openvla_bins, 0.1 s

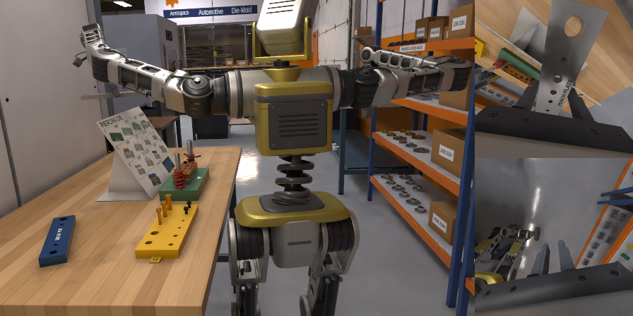R 477 -161 1320, 5 97 25, 90 -15 41, 18. L -441 -238 1314, 26 91 33, -37 -22 90, 56. Base. Camera 1283, -4 -97 -25

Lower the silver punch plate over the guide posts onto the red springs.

128 128 128 128 128 128 43 139 126 130 130 141 131 106 128 128 128
